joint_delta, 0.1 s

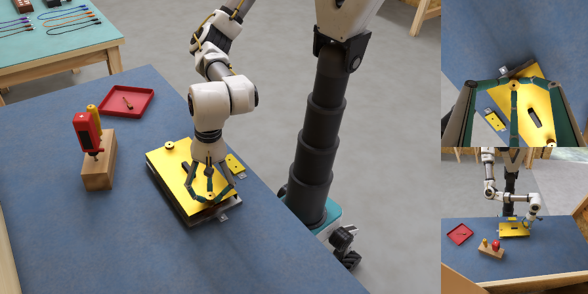R joints 43 7 -64 91 42 -104 133, 518 64 68, 0 -1 -100, 41 -91 1, 26, tips 0 -20 200, 16 9 199, -17 9 200. Torso joints 532. Base. Camera 884 592 808, -45 -59 -67, -79 61 0

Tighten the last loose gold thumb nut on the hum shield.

R557535424514572551166504t500498500i502501500m499502500 B500500500
